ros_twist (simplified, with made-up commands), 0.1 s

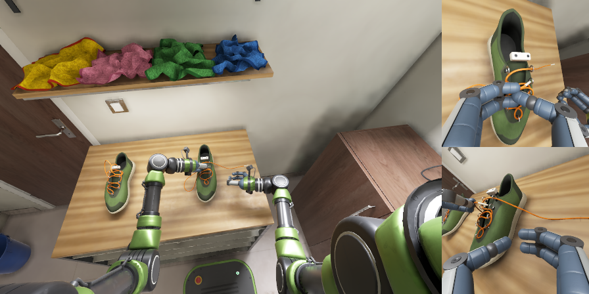R 520 -122 972, 65 58 -50, 41 -81 -42, 10, tips 0 -14 130, 12 13 131, -12 13 131. L 573 17 1002, 33 -44 -83, -24 -89 38, 0, tips 0 3 128, 12 -2 131, -12 -1 130. Base. Camera 106 -11 1785, 59 -9 -80, -15 -99 0

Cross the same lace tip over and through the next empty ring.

right_twist: {linear: {x: 0.000, y: 0.000, z: 0.000}, angular: {x: 0.00, y: 0.00, z: 0.00}}
right_gripper: {position: 0.010}
right_thumb: {thumb_x: 0.000, thumb_y: 0.000, thumb_z: 0.000}
right_index: {index_x: 0.000, index_y: 0.000, index_z: 0.000}
right_middle: {middle_x: 0.000, middle_y: 0.000, middle_z: 0.000}
left_twist: {linear: {x: 0.000, y: 0.000, z: 0.000}, angular: {x: 0.00, y: 0.00, z: 0.00}}
left_gripper: {position: 0.000}
left_thumb: {thumb_x: 0.000, thumb_y: 0.000, thumb_z: 0.000}
left_index: {index_x: 0.000, index_y: 0.000, index_z: 0.000}
left_middle: {middle_x: 0.000, middle_y: 0.000, middle_z: 0.000}
cmd_vel: {linear: {x: 0.000, y: 0.000}, angular: {z: 0.00}}
